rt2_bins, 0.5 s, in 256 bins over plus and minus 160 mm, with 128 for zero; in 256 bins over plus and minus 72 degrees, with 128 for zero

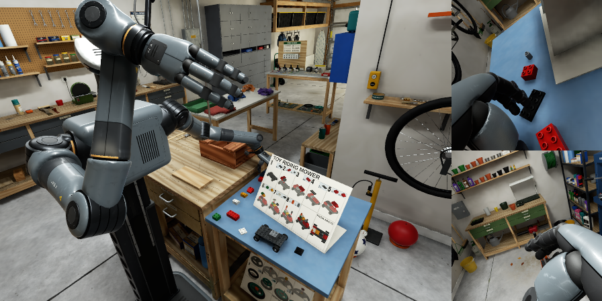R 537 13 1609, 33 75 -57, 91 -41 -1, 96, tips 17 -13 122, 29 106 123, 6 107 125, -18 107 121. L 179 741 884, -1 0 -100, -98 -19 1, 78, tips 16 1 123, 28 -94 125, 6 -94 125, -13 -40 67. Base. Camera 832 -306 1687, -61 65 -46, 75 66 -7

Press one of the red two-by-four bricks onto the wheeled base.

0 128 128 128 128 128 128 0 128 128 128 128 128 128 128 128 128 128 128 128 119 121 101 128 128 128 48 128 128 128 128 128 128 128 128 128 128 128 128 128 128 128
